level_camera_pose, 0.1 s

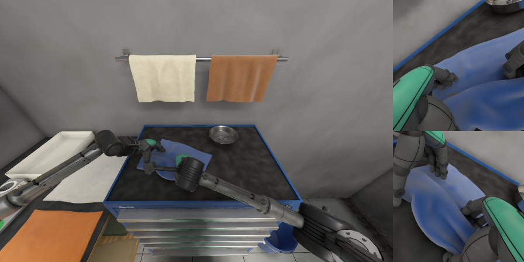R -72 453 306, -22 97 7, -1 -7 100, 55, tips 16 15 124, 21 85 125, 4 85 125, -13 79 122, -27 82 109. L -170 441 366, 20 98 -3, -25 2 -97, 96, tips 15 12 123, 21 -106 124, 4 -106 126, -12 -106 122, -28 -105 102. Base. Head 0 36. Camera 578, 0 61 79, 100 0 0
R482613326478597507499493600055t500500500i500500500m500500500r500500500l500500500 L458610341520598497475502403096t500500500i500500500m500500500r500500500l500500500 B500500500 E500500

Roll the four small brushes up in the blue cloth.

Ri500499500 L457610341520598497473503404096i500501500m500501500 E499500
